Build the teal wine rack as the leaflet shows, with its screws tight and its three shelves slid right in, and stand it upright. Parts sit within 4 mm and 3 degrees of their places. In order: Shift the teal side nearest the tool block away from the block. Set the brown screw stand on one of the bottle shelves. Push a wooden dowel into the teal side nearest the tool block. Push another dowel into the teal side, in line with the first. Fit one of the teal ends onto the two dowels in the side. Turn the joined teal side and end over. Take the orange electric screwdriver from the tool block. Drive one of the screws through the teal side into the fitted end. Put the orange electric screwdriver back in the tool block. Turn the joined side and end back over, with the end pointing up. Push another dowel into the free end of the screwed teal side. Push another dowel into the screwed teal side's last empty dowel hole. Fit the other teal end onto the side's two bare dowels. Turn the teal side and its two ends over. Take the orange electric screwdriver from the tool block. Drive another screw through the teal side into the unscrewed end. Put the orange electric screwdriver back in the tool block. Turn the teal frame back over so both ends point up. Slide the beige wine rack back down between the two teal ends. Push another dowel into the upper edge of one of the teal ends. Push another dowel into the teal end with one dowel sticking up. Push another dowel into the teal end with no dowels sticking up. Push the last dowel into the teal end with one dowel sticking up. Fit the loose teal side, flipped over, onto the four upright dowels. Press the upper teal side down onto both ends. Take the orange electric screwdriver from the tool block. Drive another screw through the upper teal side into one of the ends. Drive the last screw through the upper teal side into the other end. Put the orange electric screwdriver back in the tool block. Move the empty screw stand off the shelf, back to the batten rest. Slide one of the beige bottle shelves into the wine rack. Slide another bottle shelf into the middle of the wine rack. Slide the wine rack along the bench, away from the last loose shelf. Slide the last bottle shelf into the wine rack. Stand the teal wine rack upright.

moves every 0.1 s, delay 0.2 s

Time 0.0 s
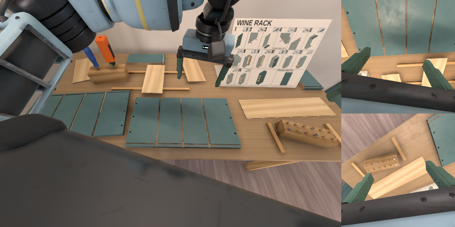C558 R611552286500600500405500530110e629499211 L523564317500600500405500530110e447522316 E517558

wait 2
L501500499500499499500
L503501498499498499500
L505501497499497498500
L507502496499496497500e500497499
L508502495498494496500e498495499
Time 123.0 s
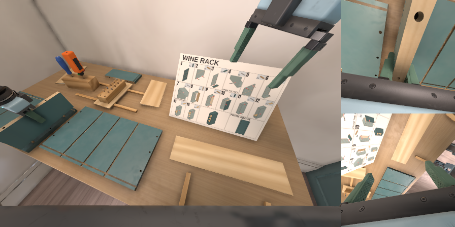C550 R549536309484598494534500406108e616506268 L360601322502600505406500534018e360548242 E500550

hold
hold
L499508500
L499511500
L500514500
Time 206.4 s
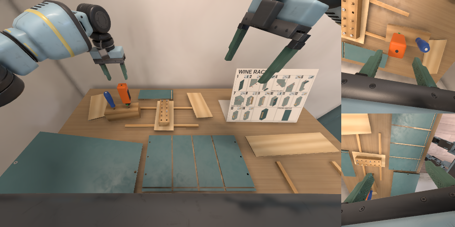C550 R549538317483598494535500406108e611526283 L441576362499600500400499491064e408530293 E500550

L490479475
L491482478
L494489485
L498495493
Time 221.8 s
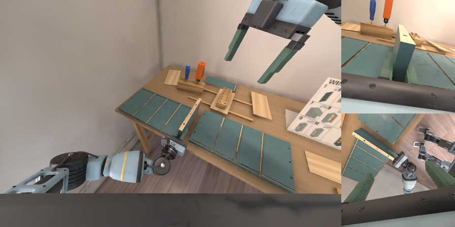C550 R549538317484598494535500406108e611526284 L520624327551499586586499448018e418602272 E500550

hold
hold
hold
hold
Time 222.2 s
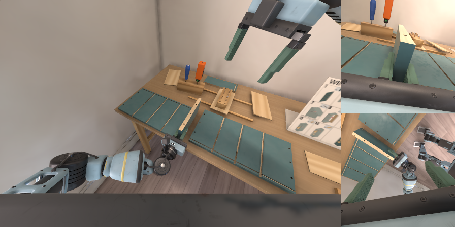C550 R549538316483598494535500406108e611526283 L520624327551499586586499449018e418602272 E500550

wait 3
L500501500500500500522
L499505499500499501500
L499512497499499502500
L499510497
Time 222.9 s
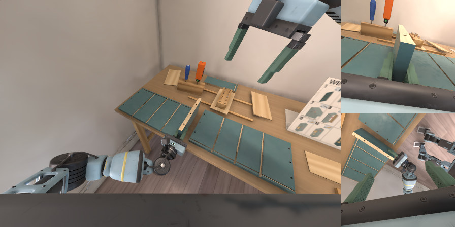C550 R549538317483598494535500406108e611526283 L520624328551498586586499449034e418602272 E500550

hold
hold
hold
hold
L499501499
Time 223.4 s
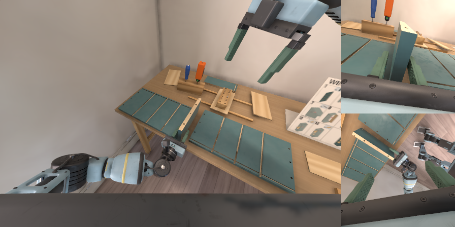C550 R549538317483598494535500406108e611526283 L519627327551500586586500449040e419603271 E500550

L496500494
L492500487
L486500475
L480499466499500500500
L476495468495499497500e474499487
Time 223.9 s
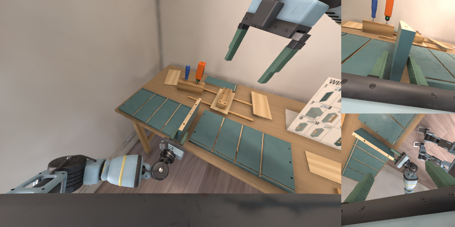C550 R549538317483598494535500406108e611526283 L516627321551500586586500449040e414604268 E500550

L476489476490499494500
L477483489485499490500
L478477499480499487500
L479475504478498486500
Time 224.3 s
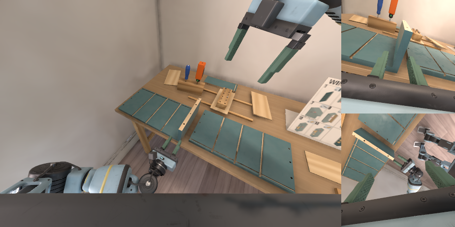C550 R549538317483598494535500406108e611526283 L506623310550508586586486451040e403602263 E500550

L479475504477497486500
L479477504477496487500
L479477504478495487500e479477505
L478479503477493487500e481476505
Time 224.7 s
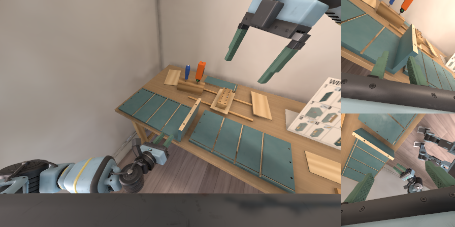C550 R549538317483598494535500406108e611526283 L496612312550527582582454465040e392594264 E500550

L478480503477492487500
L478481503478492488500
L478482503478491489500
L478483503477489489500
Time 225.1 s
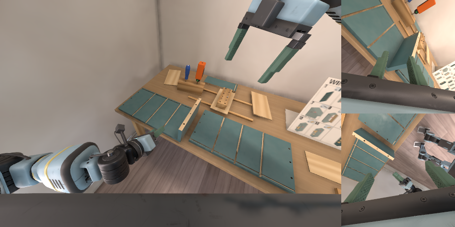C550 R549538317483598494535500406108e611526283 L487604313548544576573432493040e383584265 E500550

L478484503477488490500
L478485502478488490500
L478486502479487491500
L478487502479486492500
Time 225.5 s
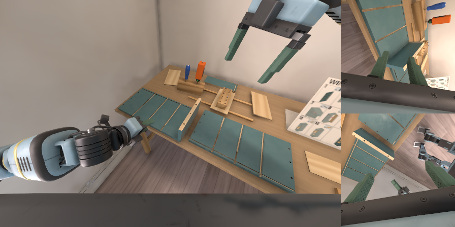C550 R549538316483598494535500406108e611526283 L477596314544561566560425528040e378574265 E500550

L478488502479485492500
L477489502479484493500
L477489502479484493500
L478490502480483494500
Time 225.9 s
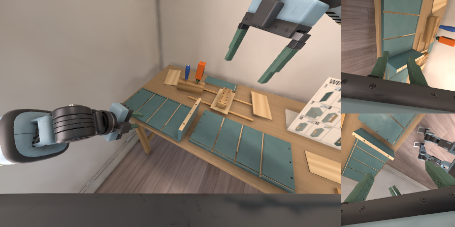C550 R549538317483598494535500406108e611526283 L468591315539575554541433562040e374567264 E500550

L478492501480482496500e495487501
L478493501481482497500e497486502
L477493502482481497500
L477494502482480498500
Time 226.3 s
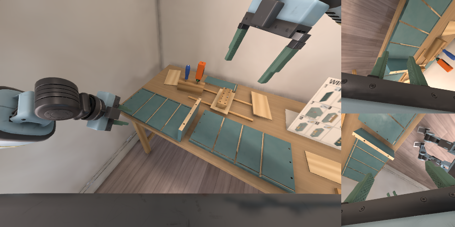C550 R549538316483598494535500406108e611526283 L458587316532586540517453587040e372561264 E500550

L477495501482480499500
L477496501483480500500
L477497502483479501500
L478498502484479502500
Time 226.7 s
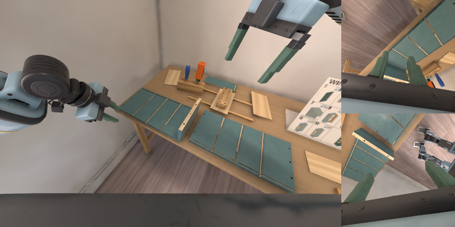C550 R549538317483598494535500406108e611526283 L448585316524594524488478597040e372558265 E500550

L479499501486480502500
L484500500489485502500
L490500500493491502500
L495500500496496501500
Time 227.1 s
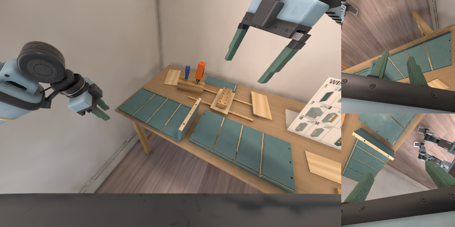C550 R549538317483598494535500406108e611526283 L439585317517598510462497592040e373556267 E500550

hold
hold
hold
B501499497
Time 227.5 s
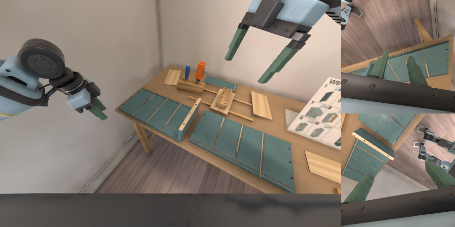C550 R549538317483598494535500406108e611526283 L438585317516598507458500591040e373556267 E500550

B506495488
B513490474
B520484459
B525479446
L502500502 B529476437
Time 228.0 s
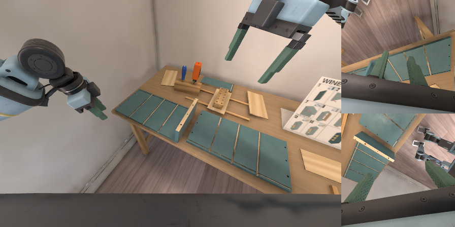C550 R549538317484599494535500406108e614526283 L438584317516598507459500591040e376556272 E500550

B532473430
B534471427
B534471427
B532473430
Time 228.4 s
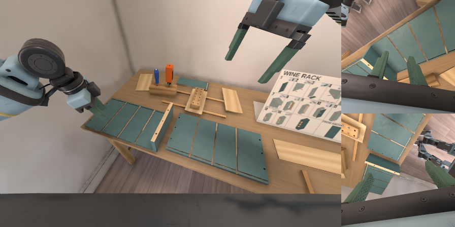C550 R549538317484598494534500406108e615526282 L438584317516598507459500591040e377556273 E500550

B529475436
B525479445
B520484457
B514489471
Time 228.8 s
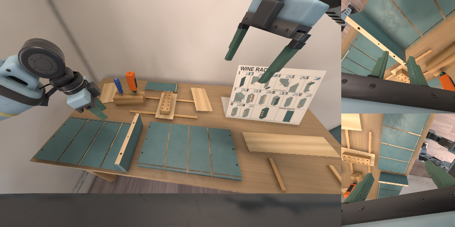C550 R549538316483598494535500406108e613526282 L438585317516598507459500591040e375556271 E500550

B507495486
hold
hold
hold
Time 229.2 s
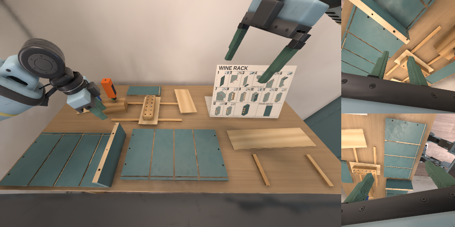C550 R548538316483598494535500406108e610526283 L438584317516599507458500591040e372556267 E500550

hold
hold
hold
hold
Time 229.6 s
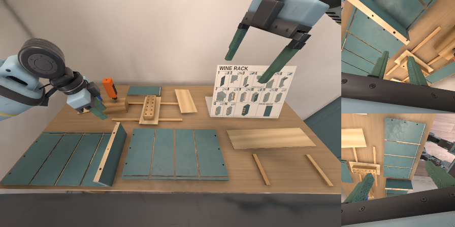C550 R549538316483598494535500406108e611526283 L438584317516598507458500591040e373556267 E500550

L500500500500500500484
hold
hold
hold
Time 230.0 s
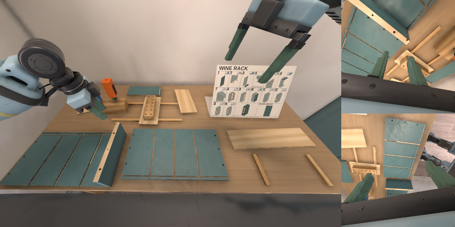C550 R549538317483598494535500406108e611526283 L438584317516598507459500591028e373556267 E500550

L500501501500499500496
L503503505500496500500
L508508511500492500500
L513514520499485501500
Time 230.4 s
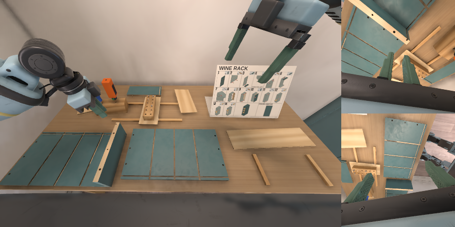C550 R549538317483598494535500406108e611526283 L438585318516598507457500590020e374556268 E500550

L517519527499479501500
L520521531499476501500
L521522532500475501500
L521522532500475501500
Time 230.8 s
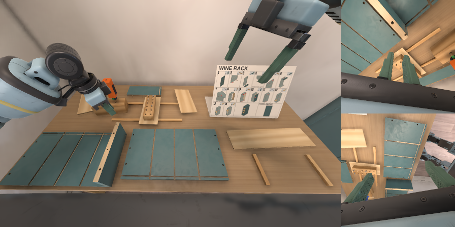C550 R549538317484598494535500406108e611526283 L444591327513599509437501577020e382560276 E500550

L521522532501475501500
L521522533501475500500
L521522533501475500500
L521522533502475500500
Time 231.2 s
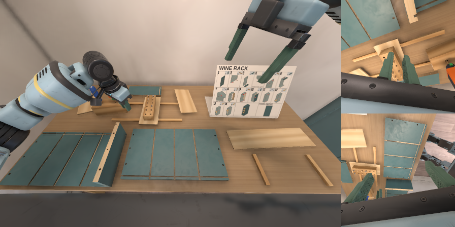C550 R549538317484598494535500406108e611526283 L453601341507599513413500549020e395565285 E500550

L521522531502476500500
L519523528502478500500e532505512
L515523523502482500500e527504509
L509518515502488500500
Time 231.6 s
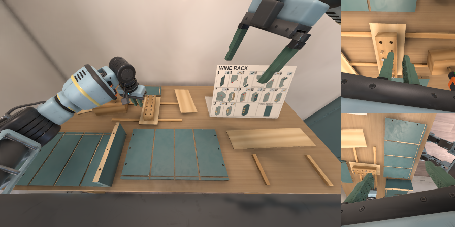C550 R549538316484598494535500406108e611526283 L463610354502599515401500515020e410568291 E500550

L504512508502494499500
L501506503
hold
hold
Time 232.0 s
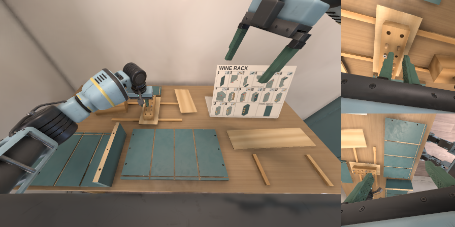C550 R549538316483598494535500406108e611526283 L466617360500598517400500500020e415569292 E500550

L500502500
L500506500
L500511500
L500514500
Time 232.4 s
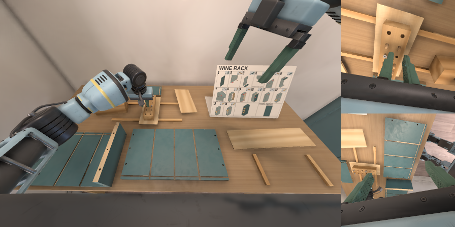C550 R549538316483598494535500406108e611526283 L466618360500598518400500500020e415570292 E500550

L500514500
L500513500
L500510500
L500506500
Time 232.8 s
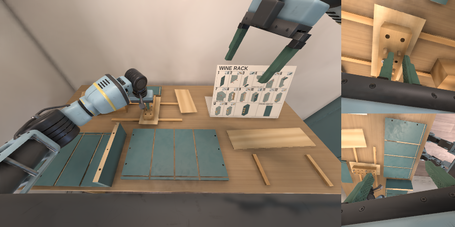C550 R549538316483598494535500406108e611526283 L466624360500598518400500500020e416573291 E500550

hold
hold
hold
L500500500500500500480
